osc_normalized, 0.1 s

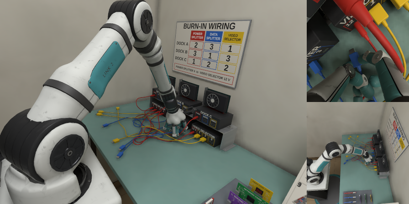R 674 231 822, 42 -4 -90, -90 6 -43, 39, tips 0 28 100, 10 0 143, 16 22 108, -16 22 108, -17 -2 145. Base. Camera 51 -343 1305, 56 75 -36, 81 -58 6

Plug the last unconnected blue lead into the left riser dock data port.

[-0.001, 0.003, 0.000, 0.000, 0.000, 0.000, 0.51, 0.000, 0.000, 0.000, 0.000, 0.000, 0.000, 0.000, 0.000, 0.000, 0.000, 0.000, 0.000, 0.000, 0.000, 0.000, 0.000, 0.000, 0.000]
